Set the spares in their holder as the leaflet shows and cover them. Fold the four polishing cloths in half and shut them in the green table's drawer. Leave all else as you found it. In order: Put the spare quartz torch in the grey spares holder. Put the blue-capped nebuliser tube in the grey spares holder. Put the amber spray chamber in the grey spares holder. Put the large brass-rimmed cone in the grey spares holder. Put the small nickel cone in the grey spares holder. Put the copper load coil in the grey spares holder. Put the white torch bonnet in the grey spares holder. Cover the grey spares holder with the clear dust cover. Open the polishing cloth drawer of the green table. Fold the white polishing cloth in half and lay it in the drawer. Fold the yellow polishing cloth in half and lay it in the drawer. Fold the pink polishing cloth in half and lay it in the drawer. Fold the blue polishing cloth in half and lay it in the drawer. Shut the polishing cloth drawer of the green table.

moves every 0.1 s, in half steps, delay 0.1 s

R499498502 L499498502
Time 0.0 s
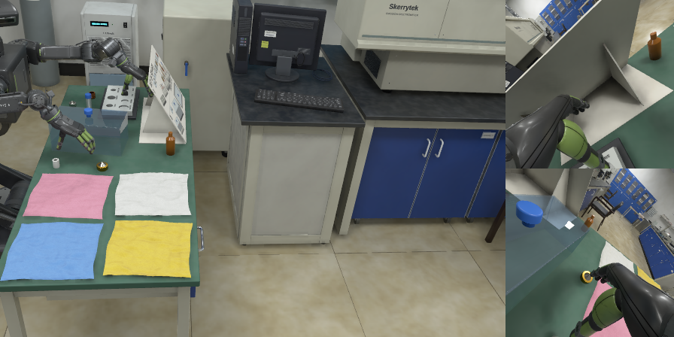C533 R359754655500600499599500511096t515488623i521606624m504606625r487607622l472604602e267707619 L397746757499600500401499489096t515512623i521394624m504394625r487393622l472396602e336727816

L494496503
L484490504e498490508
L474484508e494480522
L463480511e492472530
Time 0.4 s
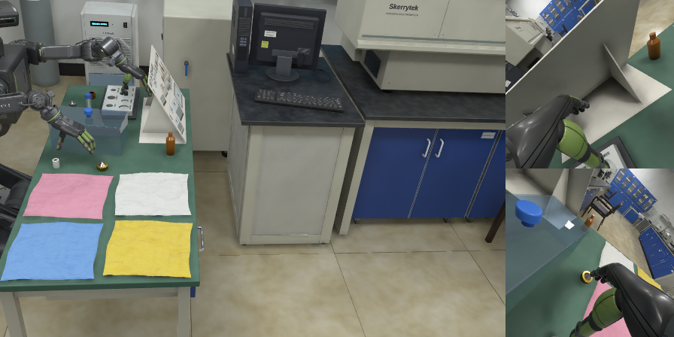C533 R359754655500600500599500511096t515488623i521606624m504606625r487607622l472604602e267708619 L395745758499600501401499489096t515512623i521394624m504394625r487393622l472396602e335726817

L456476516499500502500e490464533
L448478521e485462542
L445476526499500502500e484462539
L448476530498500503500
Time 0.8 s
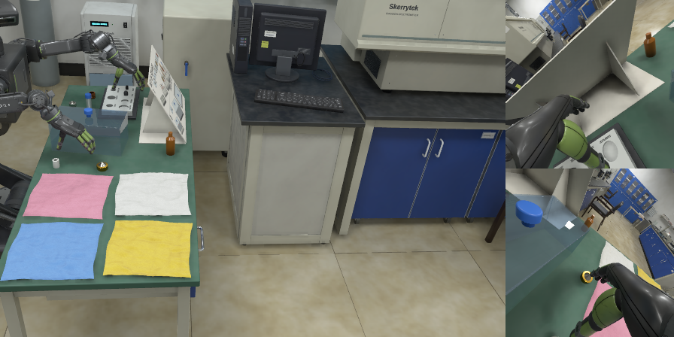C533 R359754655500600500599500511096t515488623i521606624m504606625r487607622l472604602e267707619 L385740761499600500401499489096t515512623i521394624m504394625r487393622l472396602e333719824

L449480535499500506500e482478538
R499496502 L452482539e478472542
L454484543500500504500e473470547
L458486545500500507500e471470546
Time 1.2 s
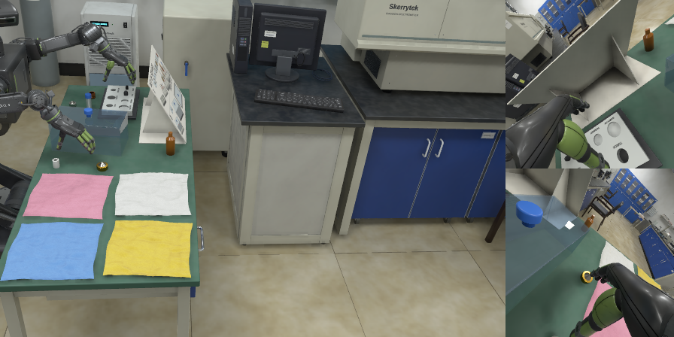C533 R359754655500600500599500511096t515488623i521606624m504606625r487607622l472604602e267707619 L374737769496600499401496489096t515512623i521394624m504394625r487393622l472396602e329713834

L460486549499500509500e472480544
L462488550499500509500e466478547
L465492552499502509500e464480546
L469492554499502509500
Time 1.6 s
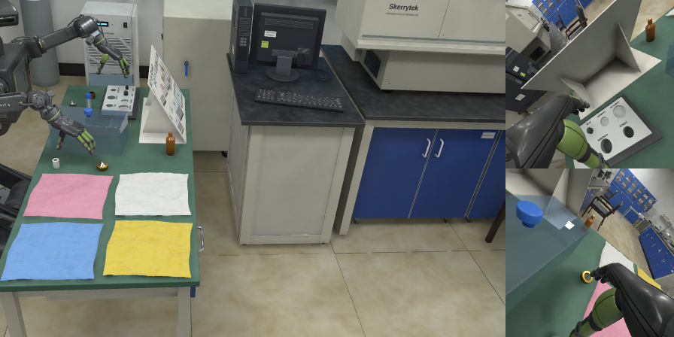C533 R359754655500600500599500511096t515488623i521606624m504606625r487607622l472604602e267707619 L366734779490599499401490489096t515512623i521394624m504394625r487393622l472396602e322708845

L471492553500500507500
L478496550499498506500
L484498539499500506500
L488498528
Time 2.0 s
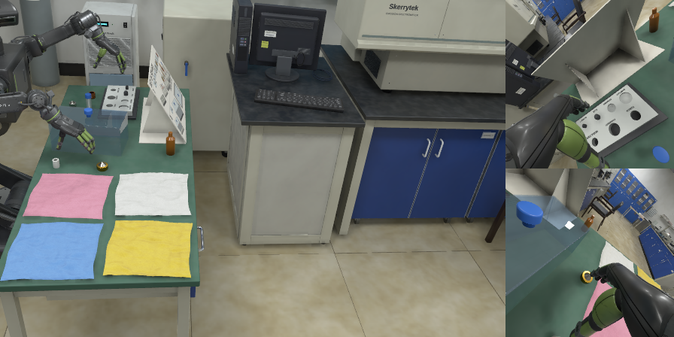C533 R359754655500600500599500511096t515488623i521606624m504606625r487607622l472604602e267707619 L360733790485599498402485489096t515512623i521394624m504394625r487393622l472396602e315708854

L493498517501500503500
hold
hold
hold
hold
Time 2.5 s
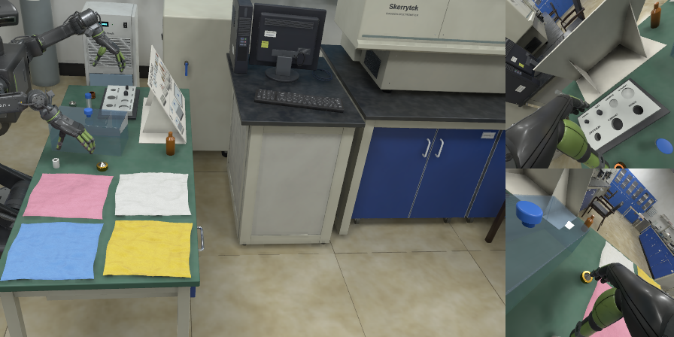C533 R359754655500600500599500511096t515488623i521606624m504606625r487607622l472604602e267707619 L359733792483599498402483489096t515512623i521394624m504394625r487393622l472396602e313709856

L500498504
hold
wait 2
R499494502 L498494503
R499486502e500488500 L498486503e497484501
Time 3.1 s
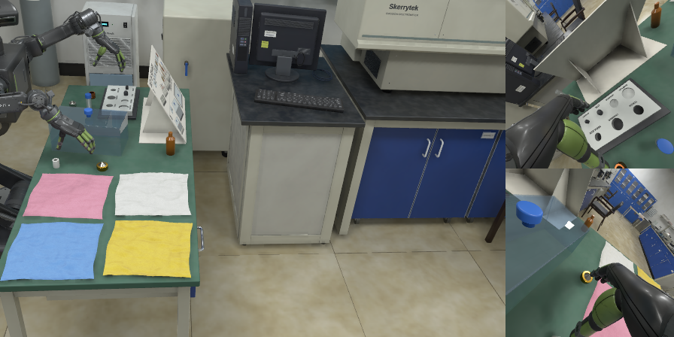C533 R359754655500600500599500511096t515488623i521606624m504606625r487607622l472604602e267707619 L359733793483599498402483489096t515512623i521394624m504394625r487393622l472396602e313709856

R499474502e500476500 L499474502e497472501
R499462502e500464500 L499464502e500464500
R499454502e500458500 L499458502e500458500
R501446503e500456500 L499448502e501452498
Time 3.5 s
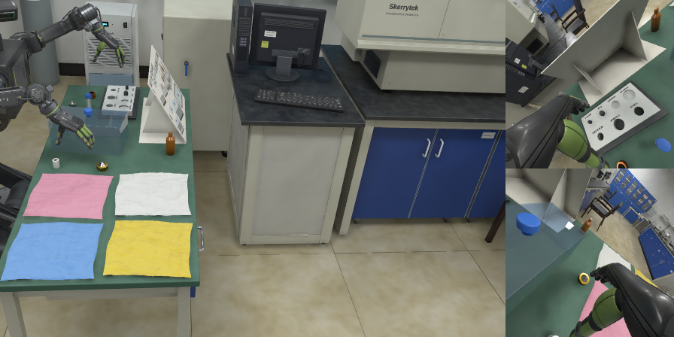C533 R359747655500600500599500511096t515488623i521606624m504606625r487607622l472604602e267703619 L359726793483599498402483489096t515512623i521394624m504394625r487393622l472396602e313704856

R499448502e500458500 L499448502e501454498
R499452502e500458500 L499452502e501456498
R499454502e500458500 L499456502e500458500
R499456502e500458500 L499456502e500458500
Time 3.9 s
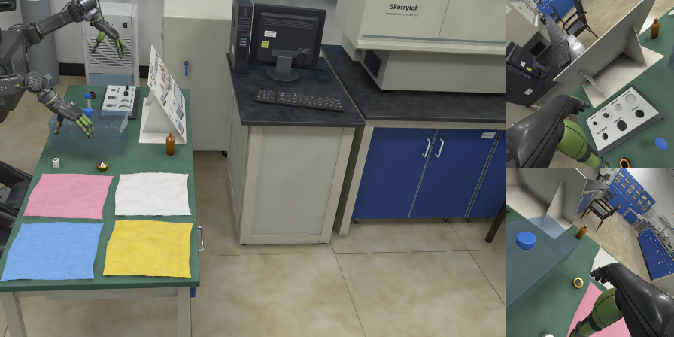C533 R359736655500600500599500511096t515488623i521606624m504606625r487607622l472604602e267693619 L359716793483599498402483489096t515512623i521394624m504394625r487393622l472396602e313694856

R498456503e500458500 L499456502e500458500
R498456503e500458500 L498456503e500458500
R499456502e500458500 L498458503e500458500
R499458502e500458500 L498460503e500460500
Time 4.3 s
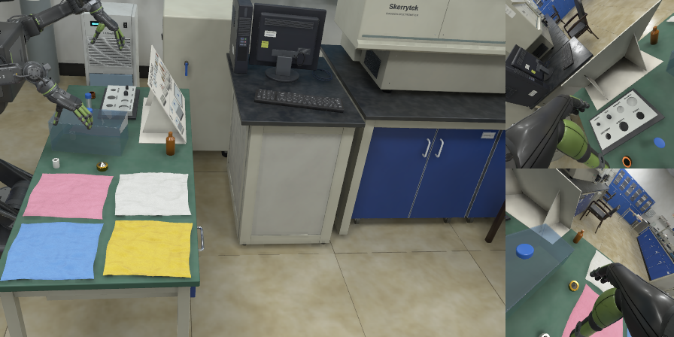C533 R359727655500600500599500511096t515488623i521606624m504606625r487607622l472604602e267684619 L359706793483599498402483489096t515512623i521394624m504394625r487393622l472396602e313684856

R499458502e500460500 L499460502e500460500
R498460503e500460500 L499460502e500460500
R498458503e500460500 L499460502e500460500
R499458502e500460500 L498458503e500460500
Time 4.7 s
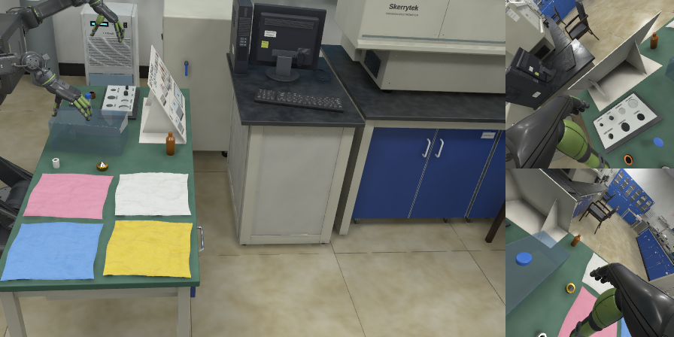C533 R359718655500600500599500511096t515488623i521606624m504606625r487607622l472604602e267675619 L359698793483599498402483489096t515512623i521394624m504394625r487393622l472396602e313675856

R499458502e500460500 L498458503e500460500
R498460503e500460500 L498462503e499462502
R496468502e500460500 L498470503e501466503
R497480501e498472499 L496482502e501476503
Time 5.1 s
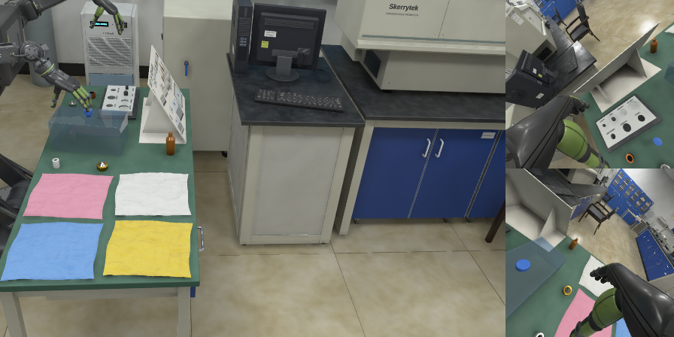C533 R359711655500600500599500511096t515488623i521606624m504606625r487607622l472604602e267666619 L359690793483599498402483489096t515512623i521394624m504394625r487393622l472396602e313666856

hold
hold
hold
hold
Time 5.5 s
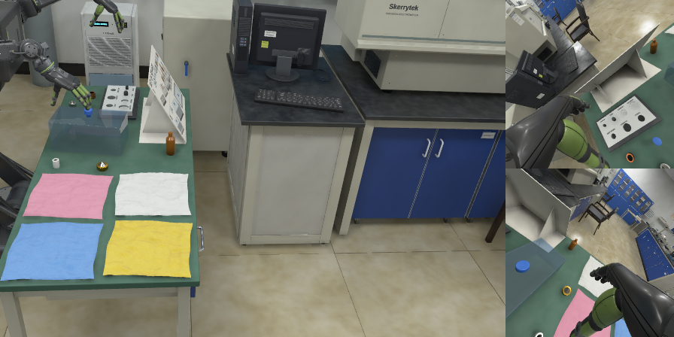C533 R360709654500600500599500511096t515488623i521606624m504606625r487607622l472604602e267662619 L359688793483599498402483489096t515512623i521394624m504394625r487393622l472396602e313664857

hold
L505496503499496502500
L516496505499492502500
L527498504499486502500
L536500505498482503500e511486481
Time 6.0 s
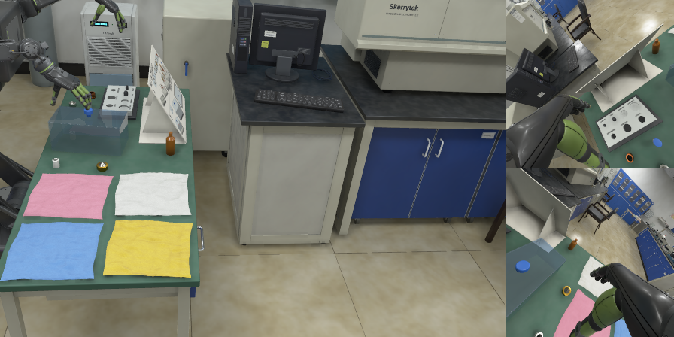C533 R359709655500600500599500511096t515488623i521606624m504606625r487607622l472604602e267662619 L361688793482598497403482487096t515512623i521394624m504394625r487393622l472396602e314663856

L544500505497478505500e509476477
L550498506497476505500e514480471
L553500505498474503500
L554500503496474502500
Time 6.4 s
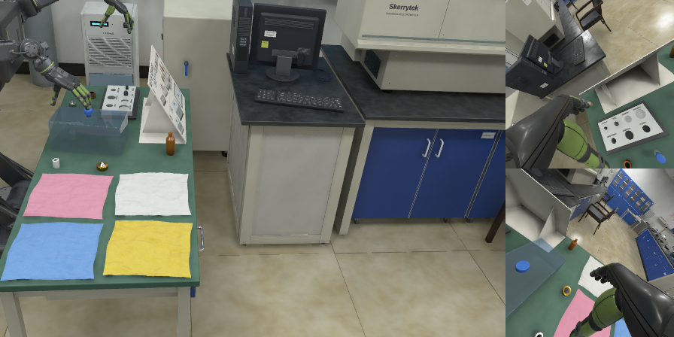C533 R360709655500600500599500511096t515488623i521606624m504606625r487607622l472604602e267663619 L369688793479598493406478474096t515512623i521394624m504394625r487393622l472396602e316660851

L552502502495474504500
L552502502495474504500
L554504503495474501500
L554504503495474501500
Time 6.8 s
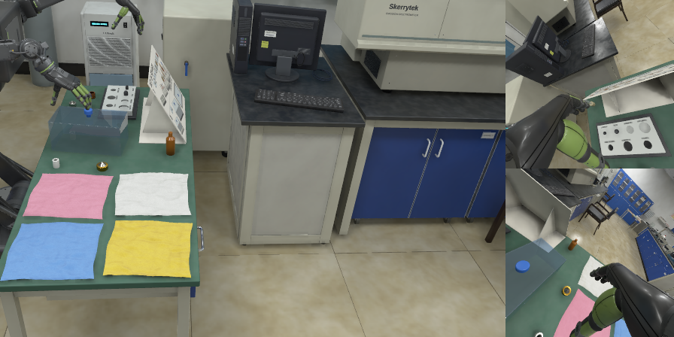C533 R360709655500600500599500511096t515488623i521606624m504606625r487607622l472604602e267662619 L383689793478596485415473454096t515512623i521394624m504394625r487393622l472396602e322660842

L553508501495474501500
L554510499495474501500
L554514499493474500500
L552520498493474500500
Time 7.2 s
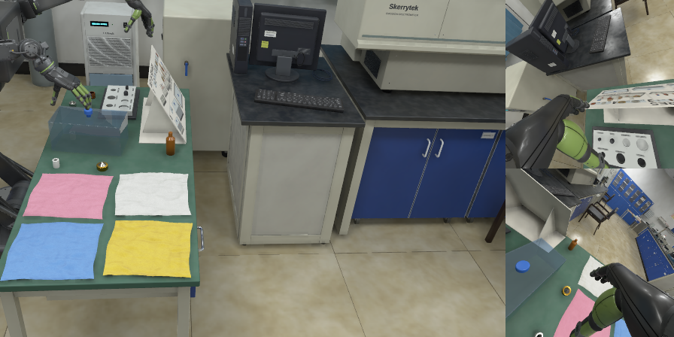C533 R359709655500600500599500511096t515488623i521606624m504606625r487607622l472604602e266662619 L395691793480595477426470440096t515512623i521394624m504394625r487393622l472396602e327661832

L553524496493474500500
L554524495492476498500
L547524495492478498500
L539522497492480498500
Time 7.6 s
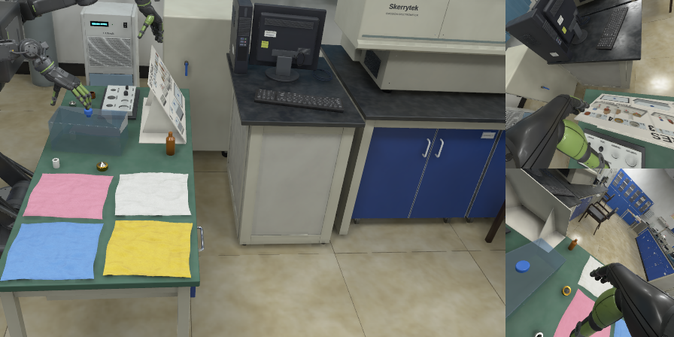C533 R360709655500600500599500511096t515488623i521606624m504606625r487607622l472604602e266662619 L408696791484593468439465429096t515512623i521394624m504394625r487393622l472396602e332663819

L529516498494484499500
L519510499496490500500
L507504500498494499500
hold
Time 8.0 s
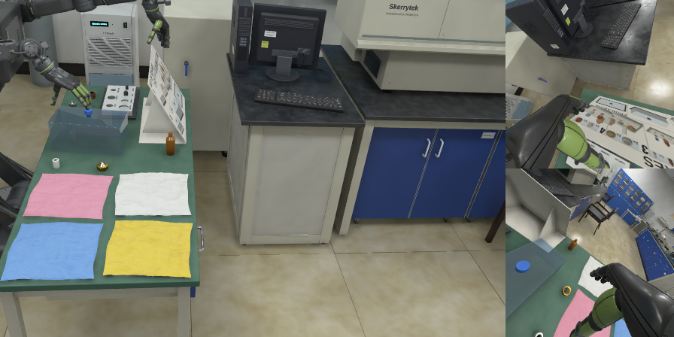C533 R359709655500600500599500511096t515488623i521606624m504606625r487607622l472604602e266662619 L415700790488592462448462424096t515512623i521394624m504394625r487393622l472396602e334665805

hold
hold
hold
hold
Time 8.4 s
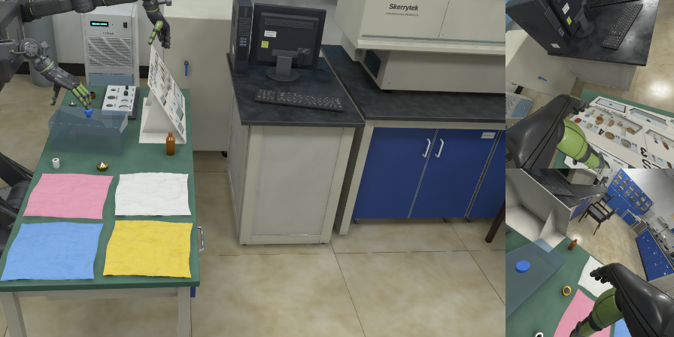C533 R359709655500600499599500511096t515488623i521606624m504606625r487607622l472604602e266662619 L416700790489592462448462423096t515512623i521394624m504394625r487393622l472396602e334665803

Lr500502500
Li501500500m501500500r500520501l501508504
Li502500500r501552487l503537506
Li502500500m502500500r502561457l507561486
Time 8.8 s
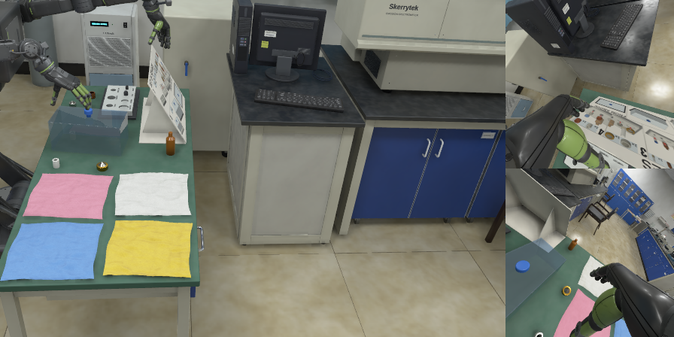C533 R359709654500600500599500511096t515488623i521606624m504606625r487607622l472604602e266662619 L416700790489592462448462423096t515512623i522395624m505394625r488408623l473402605e334665803

Lr502540448l506552460
Lr502512463l504525456
Lr501501488l500503475
Lr500500498l500500492
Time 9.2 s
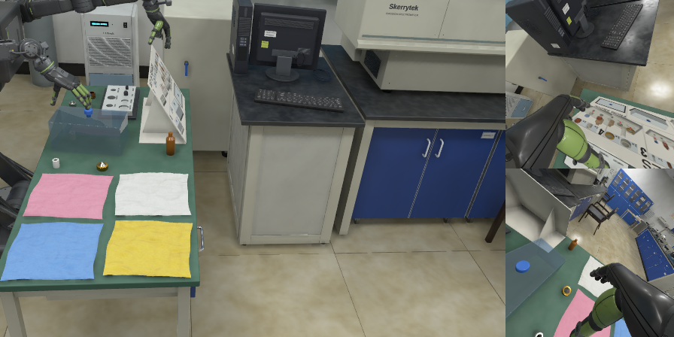C533 R359709655500600500599500511096t515488623i521606624m504606625r487607622l472604602e266662619 L416700790489592462448462423096t515512623i523394624m506394625r490460570l479462567e334665803

L495498504500502500500t500499500r500500498l501500498
L495498509503504499500l501500498
L494498518504508498500i500502501r500500497l500499497
L491498527504512498500t500499501m500502500l500500498
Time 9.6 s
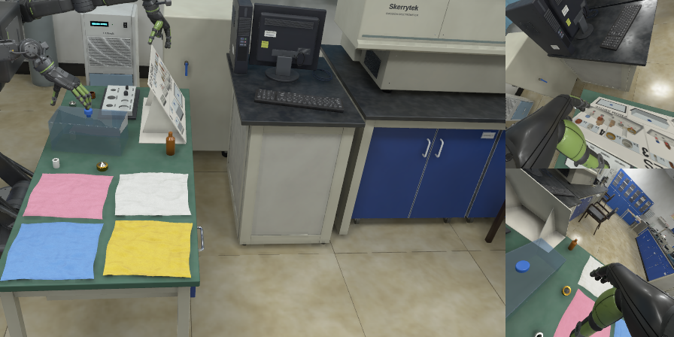C533 R359709654500600500599500511096t515488623i521606624m504606625r487607622l472604602e266662619 L416700791489592464447463424096t515511623i523395624m506394625r490460568l479462562e334665804

L489498535506516497500t500497501i500503501m500504500l500500498
L488496540509520496500l500500499e491496555
L489496542509524496500t500496501i501503500m500504500
L489496542509526496500t500491502i500503501m500504500
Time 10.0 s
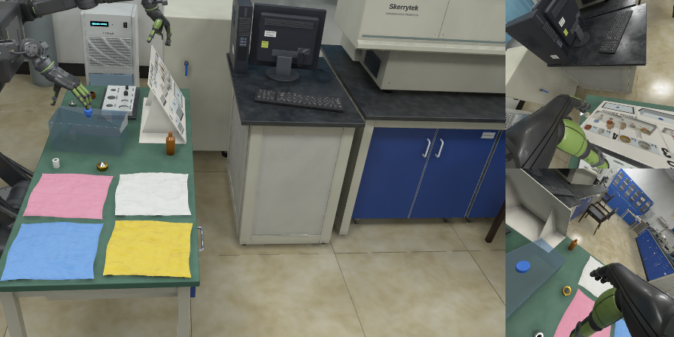C533 R359709655500600500599500511096t515488623i521606624m504606625r487607622l472604602e266662619 L414700799487595471436469430096t515509624i523398625m506398625r490460566l479461560e333665817

L489498542509524496500t500496500i500503500m500504500
L489498542507524495500t500494502i500503501m500503501
L488498540507526495500t500485502i500508501m500508500r500500497l500500498
L489498538508526493500t500501499i500502499m500502500r500499500l501500500
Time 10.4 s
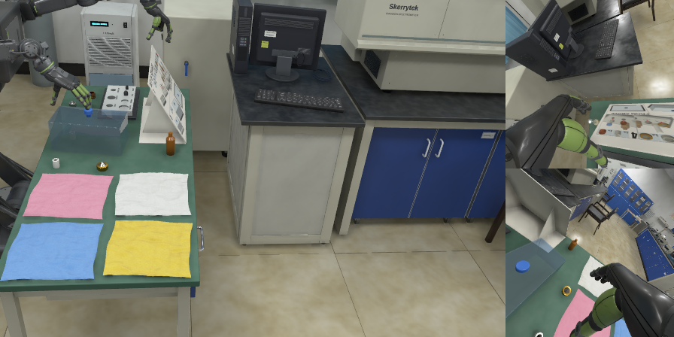C533 R359709654500600500599500511096t515488623i521606624m504606625r487607622l472604602e266662619 L412700808485597480423476441083t515501626i523402626m506402626r490460566l479461559e330666828

L490498536507524492500m500502500r500500501l500500501
L490498533506524494500t500508498i500499499l500500501
L491500532506526494500t500499499i500503500m500503500
L491504532504526493500t500495501i500503501
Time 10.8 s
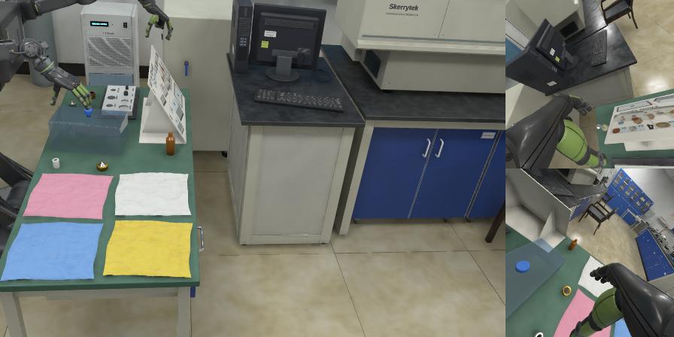C533 R359709655500600500599500511096t515488623i521606624m504606625r487607622l472604602e266662619 L411701816486598488412482456082t515502625i523405626m506406626r490460566l479461560e326667838

L491510532504524493500t501485501i500507501m500507500r500500498l500499498
L492516530505524491500t500498500i500500499m500501500r500499500l501500500e480510539
L491520527505526491500t500490500i500504500m500505499r500499498l500500499
L491526527504526493500t499503499i500500499m500501500r500500501l500500501
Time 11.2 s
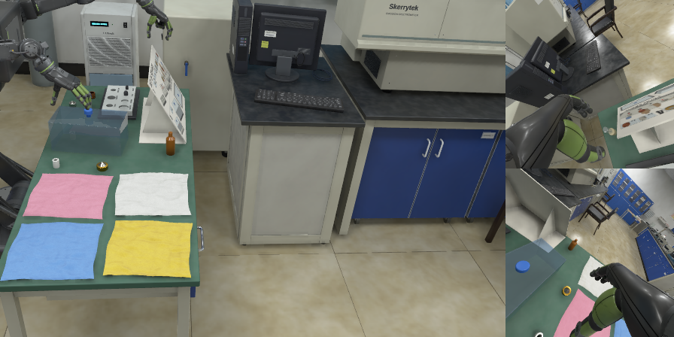C533 R360709655500600500599500511096t515488623i521606624m504606625r487607622l472604602e266662619 L409704822490599494404489474068t515493625i523410626m506410626r490460565l479461559e322669847

L492532525504524493500t500498500i500502500m500504500
L493534524502524492500t501486499i500509500m500510499r500500499l500500498
L491534523502524492500t500499500i500501500m500502500r500500501l501500500
L492534521502524492500t500491498i500507499m500505499r500500499l501500499
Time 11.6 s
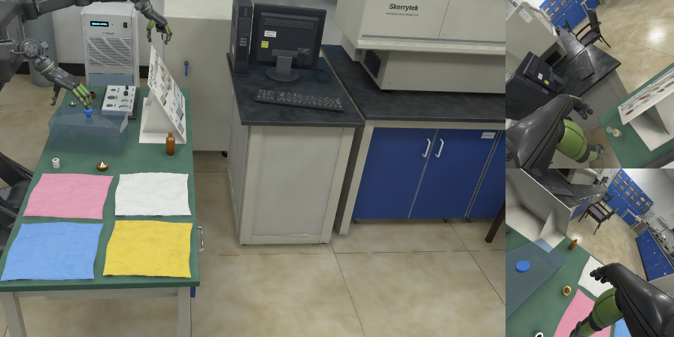C533 R359709655500600500599500511096t515488623i521606624m504606625r487607622l472604602e266662619 L408711827495600498400495492052t516484625i523416626m506419625r490460565l478461558e317675855

L494530518501520494500t499507499i500500499m500497500r500500501l500500502
L496522511500514496500l500500501
L496514507500510496500i500498500
L497506505
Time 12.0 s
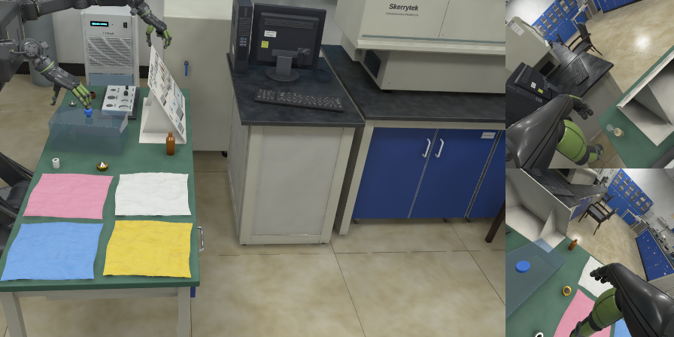C533 R359709655500600500599500511096t515488623i521606624m504606625r487607622l472604602e266662619 L408717831499600500400499506058t515489624i523417625m506416625r490460566l479461559e314680860

hold
L497498501
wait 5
L497498501
L496498500
hold
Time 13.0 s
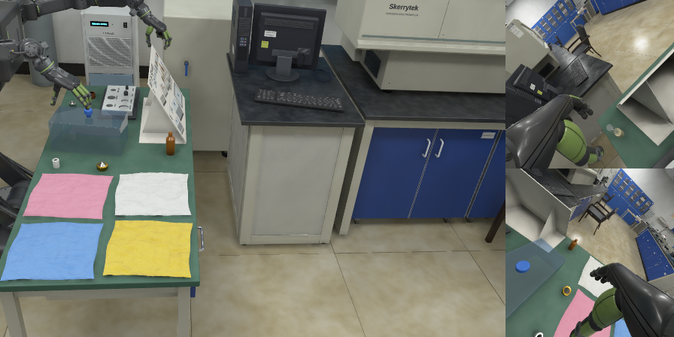C533 R359709655500600500599500511096t515488623i521606624m504606625r487607622l472604602e266662619 L408718831500600500400500507059t514490624i523416625m506416625r490460566l479461559e313680860

hold
hold
L501504503500504500500
L506514501500508500500t501499500m500501500
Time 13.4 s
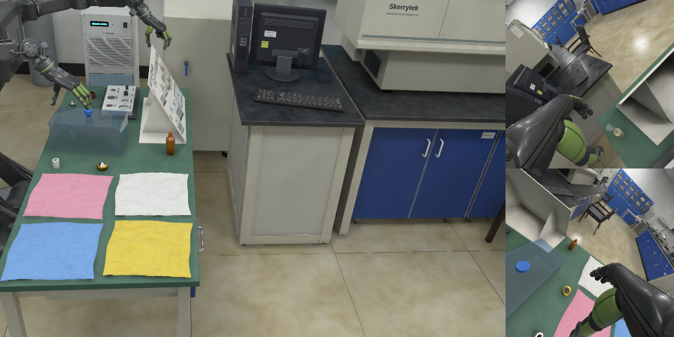C533 R359709655500600500599500511096t515488623i521606624m504606625r487607622l472604602e266662619 L407718831500600500400500507059t514491624i523416625m506416625r490460566l479461559e313680861

L511524502500510500500
L515532502500512500500i500501500
L518540501500516500500
L518546501500516500500t500498500
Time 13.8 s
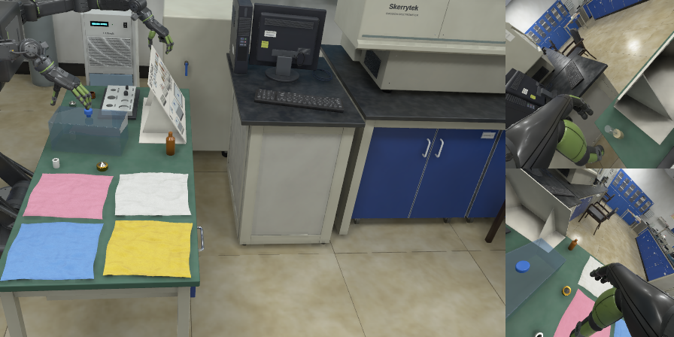C533 R359709655500600500599500511096t515488623i521606624m504606625r487607622l472604602e266662619 L411724831500600500401500516058t515490624i523417625m506417625r490460566l479461559e315683859

L513550501500512500500i500501500m500501500e513520486
L512550500498508499500m500500501
L506552501t500494500i500503500m500502500
L503552502t500498500m500503500
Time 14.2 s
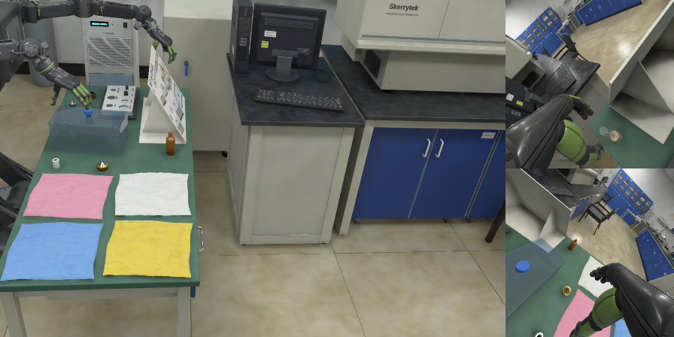C533 R360709655500600500599500511096t515488623i521606624m504606625r487607622l472604602e266662619 L414736831499600500403500524055t515488624i523418625m506417625r490460566l479461559e317688856

L502552501t500493500i500504500m500504499l500500499
L500550500t499500500i500500501m501500500l500501500
L499546502t500502500i500500501m500501500l500500501
L499540502t500503500l500500501
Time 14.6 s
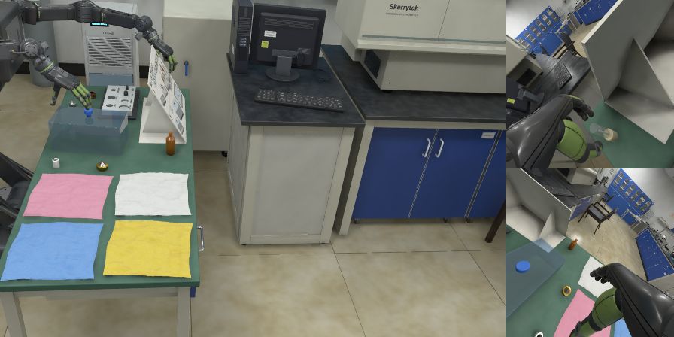C533 R359709655500600500599500511096t515488623i521606624m504606625r487607622l472604602e266662619 L415747831500600500403500524048t515483624i523420626m506420625r490460566l479461559e318694855

L499530502
L499518502
L497508501
hold
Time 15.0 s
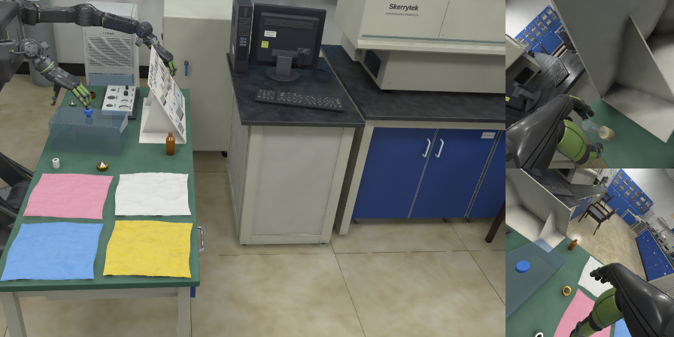C533 R359709655500600500599500511096t515488623i521606624m504606625r487607622l472604602e266662619 L415753831500600500403500524050t515486624i523420626m506421625r490460566l478461560e318698854

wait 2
L499498502t500495500i500506499m500504500
hold
Lt500495500i500506499m500504500
Lt500496500i500504500m500504500
